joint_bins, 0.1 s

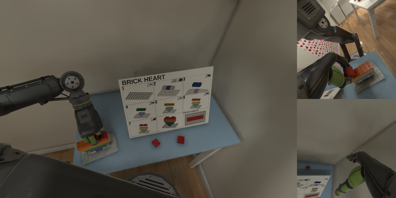R joints 109 17 -59 65 -117 104 -141, 585 -109 550, -1 0 -100, 100 0 -1, 96, tips 15 -12 123, 21 106 124, 4 106 125, -13 107 122, -28 104 102. L joints 29 74 -45 125 107 -92 -99, 230 280 147, 0 0 -100, 80 59 0, 27, tips 16 -25 124, 24 -66 126, 7 -68 125, -10 -43 56, -22 -42 51. Torso joints 472. Base. Camera 94 20 652, 58 15 -80, 25 -97 0

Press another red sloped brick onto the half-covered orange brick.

128 128 128 128 128 128 128 255 128 128 128 128 128 128 128 128 128 128 128 128 128 128 128 126 127 127 125 126 130 128 32 128 128 128 128 128 128 128 128 128 128 128 128 128 128 128 128 128 128 128
